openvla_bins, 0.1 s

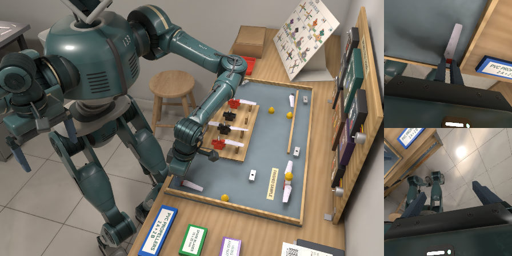R -326 53 771, 3 76 65, -66 50 -56, 110. L -40 160 1027, -14 72 68, -30 62 -72, 11. Base. Camera 1589, -3 -76 -65

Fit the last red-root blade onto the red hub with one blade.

128 128 128 128 128 128 255 130 118 125 127 151 146 0 128 128 128
